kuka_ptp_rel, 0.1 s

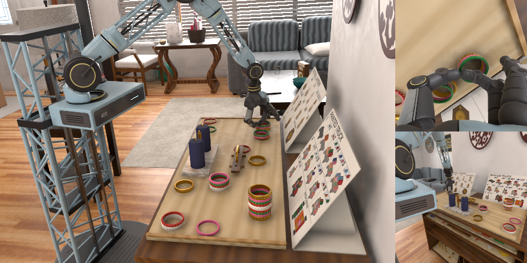R joints -42 53 0 94 5 26 -22, 604 510 44, 7 11 -99, 50 86 13, 0, tips 0 -14 158, 30 94 176, 0 8 161, -30 102 174. Torso joints 574. Base. Camera 1045 -1046 723, -41 82 -40, 91 41 -7

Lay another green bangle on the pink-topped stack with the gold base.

GRIP(4.1)
SET_thumb({thumb_x 0.0, thumb_y -2.6, thumb_z -0.2})
SET_index({index_x 0.0, index_y 7.9, index_z -4.0})
SET_middle({middle_x 0.0, middle_y 3.3, middle_z -0.4})
SET_ring({ring_x 0.0, ring_y 6.3, ring_z -4.4})
